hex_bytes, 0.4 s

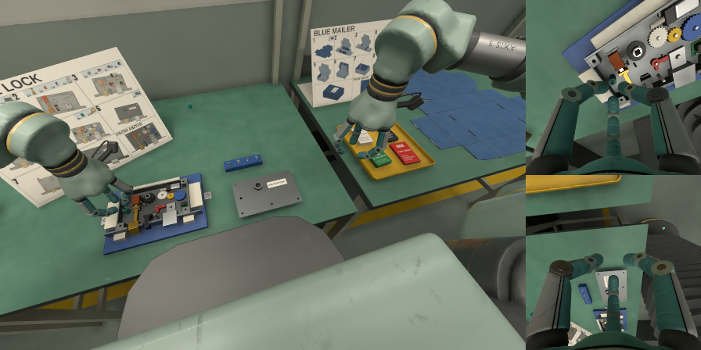R 220 368 337, 0 100 0, -33 0 -94, 35, tips 0 -26 147, 22 13 147, -22 13 147. L -372 466 235, 1 100 -3, 96 0 27, 17, tips 0 16 146, 14 -9 147, -14 -8 146. Base. Camera 537, 0 82 57, 100 0 0

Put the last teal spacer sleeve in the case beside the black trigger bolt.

800800800800800800C0F8008008008008008008008008008017F97F5800800800E0B800800800800800800800800800800800800
